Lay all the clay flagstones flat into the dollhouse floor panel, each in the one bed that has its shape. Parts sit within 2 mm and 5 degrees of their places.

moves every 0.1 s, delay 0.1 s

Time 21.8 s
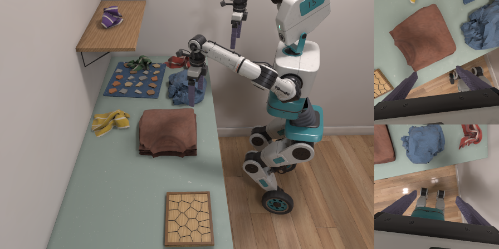C542 R563694627500600500532500595128e624644668 L508714530500600500531500595128e572665496

hold
R500497500 L500497500
R500490500e500491500 L500490500e500491500
R500482500e500482500 L500482500e500482500
R500477500e500478500 L500477500e500477501
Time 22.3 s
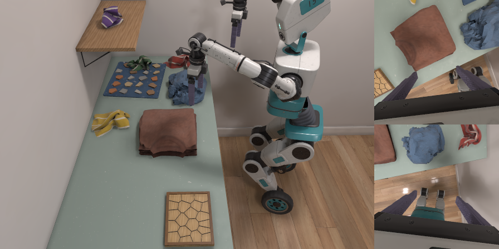C542 R563691627500600500532500595128e624643668 L508711530500600500531500595128e572664496

R500476500e500479499 L500476500e500478502
R500478500e500480499 L500478500e500479501
R500482500e500480501 L500482500e500481499
R500489500e501483502 L500489500e500485497
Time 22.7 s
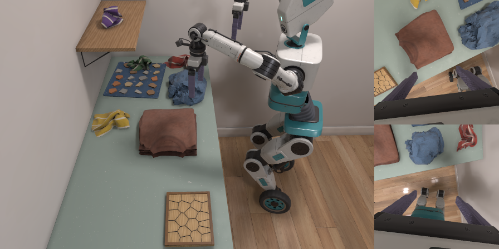C542 R563681627500600500532500595128e623634668 L508701530500600500531500595128e572654497

hold
hold
hold
hold
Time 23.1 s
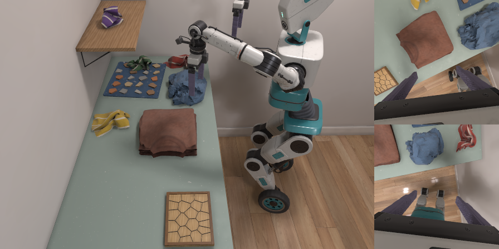C542 R563679627500600500532500595128e624629668 L508699530500600500531500595128e572650496

hold
hold
L500499497500498500500
L501497491499494501500
L501495484499491502500
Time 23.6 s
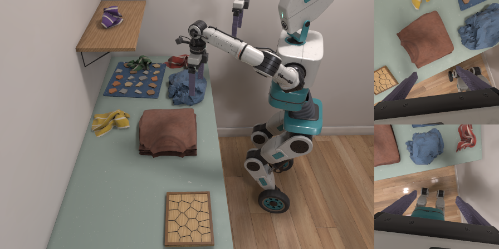C542 R563679627500600500532500595128e624629668 L508699529500600500529500596128e573650496

L502493478499487502500
L503492473498483503500e513497490
L505492468498480504500e517496488
L507491463498476504500e519498486
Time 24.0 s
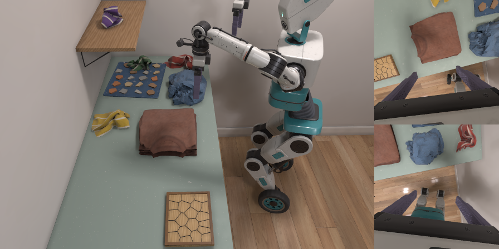C542 R563679627500600500532500595128e624629668 L509696519496600497507503600128e577650492

L509492458499473503500e520501485
L512494455499471504500e521502483
L515496453500468504500e523505482
L517498453501466504500e523507482
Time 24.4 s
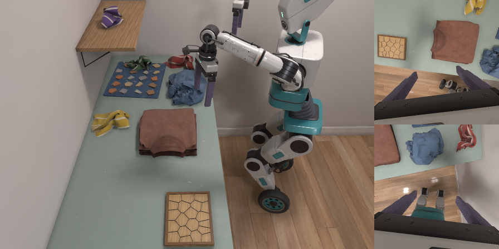C542 R563679627500600500532500595128e624629668 L513693500491599493466503594128e586650485

L519502453501465503500e523510481
L521506454502464503500e523512481
L522511457503464502500
L522515460503464501500
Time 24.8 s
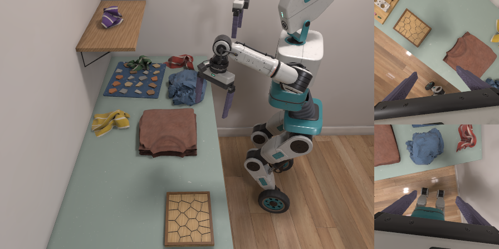C542 R563679627500600500532500595128e624629668 L522694480490599492422497562128e596655476

L521519464504464501500
L519522470504465501500
L517524475504466499500e512522487
L515526480504467498500e508524488
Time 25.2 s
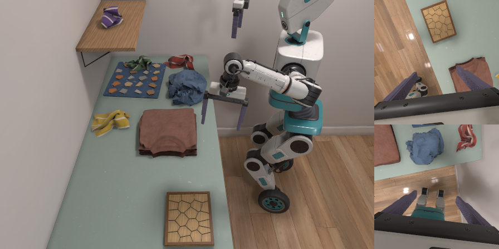C542 R563679627500600500532500595128e624629668 L531703465492599494401492513128e605664469

L512527485504469498500e506524490
L509526490503472499500e504524491
L506524494503474498500e501522493
L503523497503476498500e498519495
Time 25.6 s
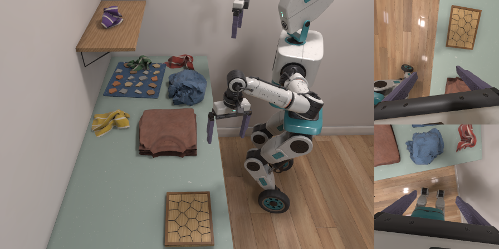C542 R563679627500600500532500595128e624629668 L535715459495600498405495468128e608675464

L501522499502478498500e497520496
L500519501501480498500e495518497
L498516503501482498500e494516498
L497513504500485499500e494515498
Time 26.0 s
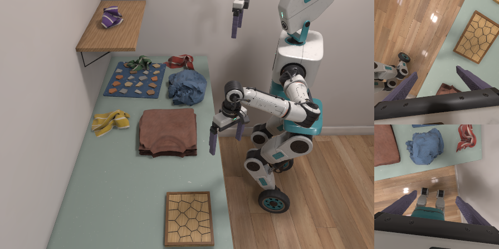C542 R563679627500600500532500595128e624629668 L536724459498600500421499439128e607683462

L497510505500487499500e495511499
L497508504500489499500e495508500
L497507503500492499500e496508500
L497505503500494500500
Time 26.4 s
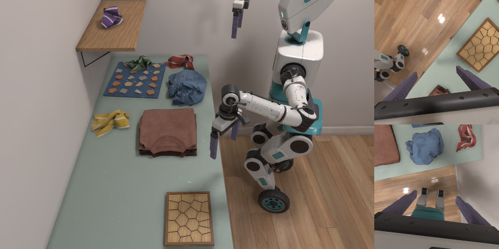C542 R563679627500600500532500595128e624629668 L535728461500600500434500425128e604689461

L498502502500496500500
hold
L500500500
hold
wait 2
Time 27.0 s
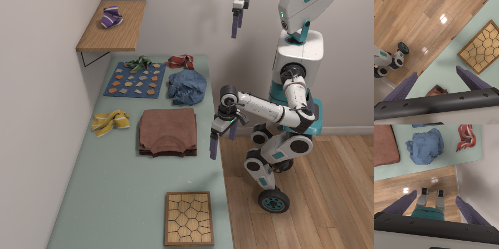C542 R563679627500600500532500595128e624629668 L534729461500600500438500422128e604690461

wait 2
B500500498
B501500491
B502500482
B503500473
L499500501 B504500464
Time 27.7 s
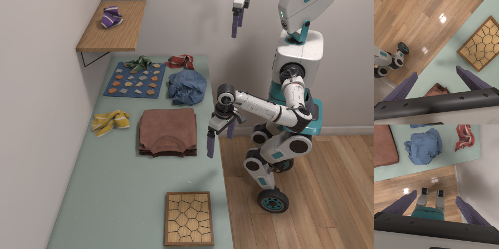C542 R564679629500600500534500594128e625629669 L530729464500600500436500423128e600690463

L499500501 B505500455
R500500501 B505500447
L499500501 B506499440
R501500501 B507499434
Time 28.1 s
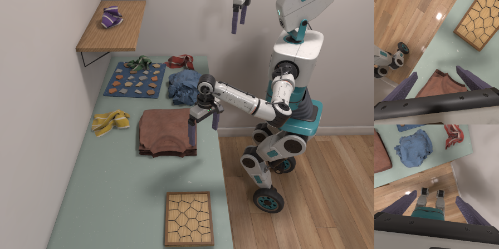C542 R568679641500600500546500589128e634629672 L512729482500600500426500433128e581690471

L500500501 B507500429
B507500425
L500500500 B508499422
B509499421
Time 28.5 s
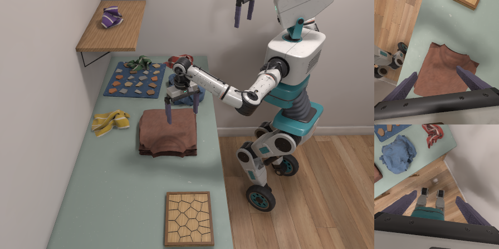C542 R578679658500600500564500577128e649629675 L490729515500600500413500450128e554690490

B509499420
B508500420
B507500421
B507499424
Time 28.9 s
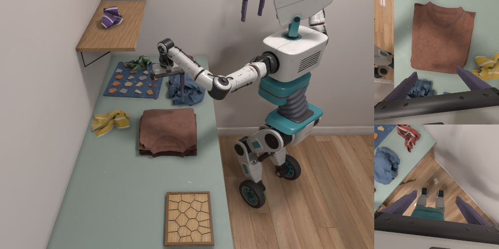C542 R593679675500600500581500559128e666629674 L473729558500600500404500472128e529690518

B508499428
B507500433
B506500439
L500500499 B506500445
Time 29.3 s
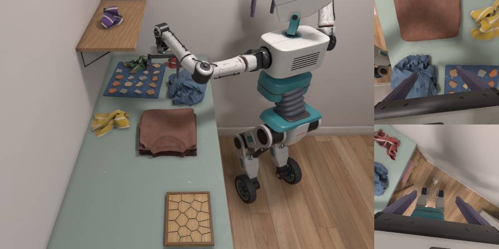C542 R610679687500600500592500540128e681629669 L467729599500600500400500494128e513690547

B505500453
B504500461
R499500499 L500500498 B503500470
B502500479
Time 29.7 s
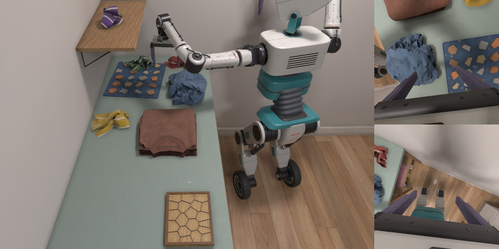C542 R623679693500600500597500526128e691629664 L468729627500600500400500509128e506690568

L499500499 B501500489
L499500499
hold
hold
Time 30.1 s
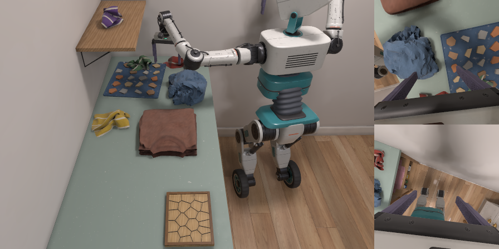C542 R626679694500600500598500522128e693629663 L469729634500600500401500513128e505690574

hold
L493503506
L485505511
L482505514
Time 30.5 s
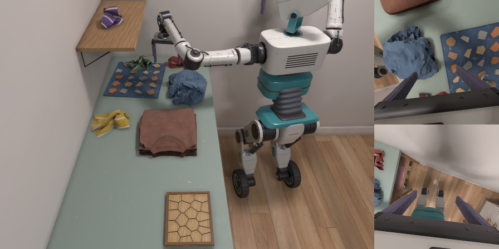C542 R626679693500600500598500522128e693629663 L468730634500600500401500513128e505690575

L483504514
L485503514500501501500
L485504515
L484506519500501501500e495509529
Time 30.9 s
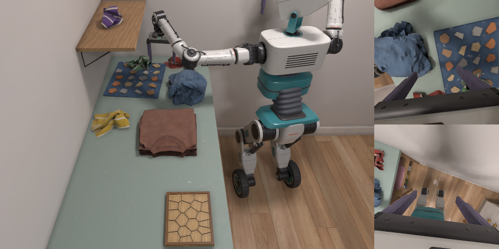C542 R626679693500600500598500522128e693629663 L461731640500600500401500514128e501694585

Re500499500 L484510523500502500500e496506532
L486511520
L490509514
L495506506
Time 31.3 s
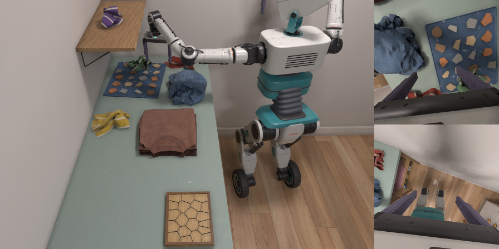C542 R626679694500600500598500522128e693629663 L454735649501600500401501516128e500697598

L498502502
L499500500500500501500
L500500500
hold
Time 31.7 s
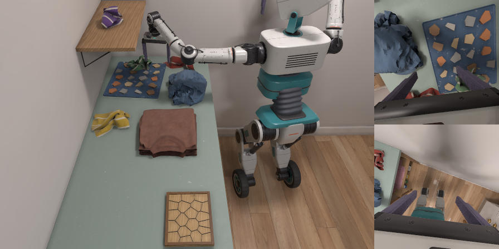C542 R626679693500600500598500522128e693629663 L453737651500600500401500516128e500698600

L500501500500501500460
L499509499500505500460
L498520497500511500460
L498533496500519500500
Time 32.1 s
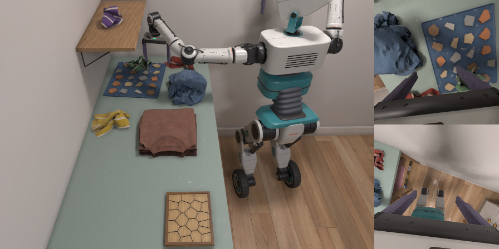C542 R626679694500600500598500522128e693629663 L452738650500600500402500519128e500698599

L498542497500527500500
L497542498500532500500
L496534498500534500500
L492516498501531500500
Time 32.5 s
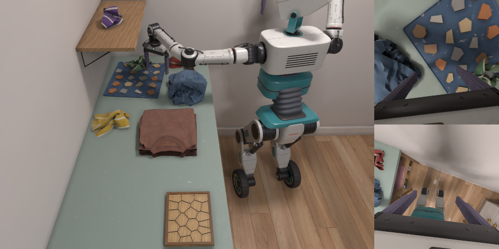C542 R626679693500600500598500522128e693629663 L451755649500600499416500554128e500699593

L489500499500526500460
L489495501500517500462
L492500501500508500500
L495503500
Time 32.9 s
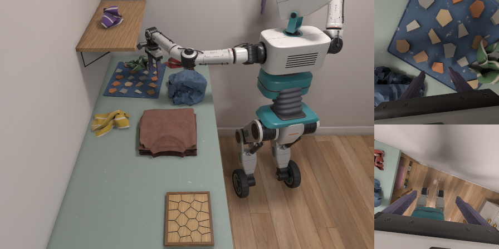C542 R626679693500600500598500522128e693629663 L447758649500600500443500582067e500700596

L498503500
hold
hold
hold
